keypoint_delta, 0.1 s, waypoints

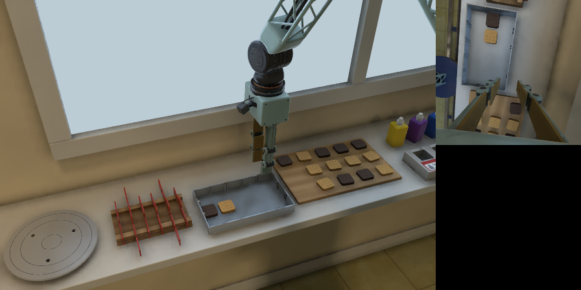R 121 793 985, -1 100 -1, -34 1 94, 52. Camera 873, -1 60 80, 100 1 0

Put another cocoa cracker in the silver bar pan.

R520500520504501502505501502
